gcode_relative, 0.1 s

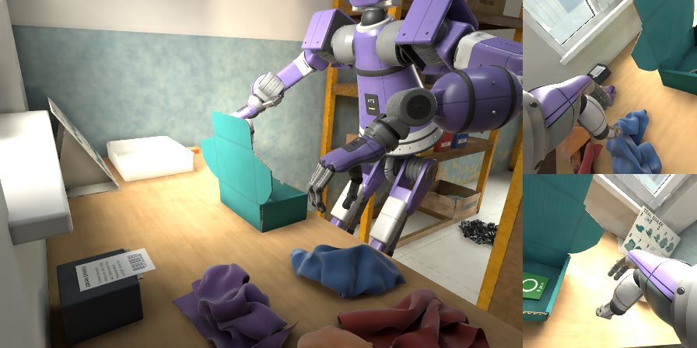R 424 -211 883, 6 -2 -100, 95 -31 6, 67, tips 15 6 124, 21 88 125, 4 88 125, -13 88 122. L 490 298 893, 9 -4 -100, -92 37 -10, 44, tips 15 -18 124, 21 -77 125, 4 -77 125, -12 -77 122. Base. Camera 932 722 1155, -51 -79 -33, -84 54 2

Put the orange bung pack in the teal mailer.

T1 G91 G1 X-0.1 Y-23.7 Z2.1 A-0.2 B-0.1 C-3.9 S67.0
T2 G91 G1 X0.0 Y0.0 Z0.0 A0.0 B0.0 C0.0 S44.2
